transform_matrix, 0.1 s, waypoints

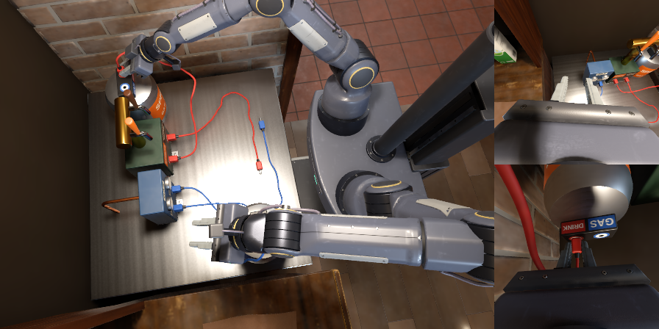R 722 -333 249, 76 -9 -64, 10 99 -1, 19. L 520 213 409, 75 -16 -64, -21 -98 0, 34. Base. Camera 420 304 1142, -3 -30 -95, -99 13 -1
right matrix: -0.642 0.101 0.760 0.722 0.054 0.995 -0.086 -0.333 -0.765 -0.015 -0.644 0.249; gripper: 0.019
left matrix: 0.625 -0.211 0.751 0.520 -0.136 -0.977 -0.162 0.213 0.768 -0.001 -0.640 0.409; gripper: 0.034
base: 0.000 0.000 0.000

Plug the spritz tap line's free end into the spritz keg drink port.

right matrix: -0.637 0.098 0.764 0.722 0.062 0.995 -0.076 -0.333 -0.768 -0.001 -0.640 0.250; gripper: 0.034
left matrix: 0.625 -0.211 0.751 0.520 -0.136 -0.977 -0.162 0.214 0.768 -0.001 -0.640 0.409
base: 0.000 0.000 -0.001
